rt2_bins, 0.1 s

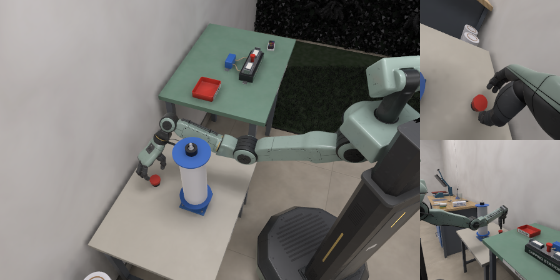R 498 647 94, 0 0 -100, -22 98 0, 63, tips 19 15 149, 30 97 150, 8 98 150, -13 49 80. Base. Camera -367 730 1300, 59 -25 -77, -40 -91 -2

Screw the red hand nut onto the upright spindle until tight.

0 128 128 126 128 128 128 115 128 128 128 128 128 128 128 128 128 128 128 128 128 128 128
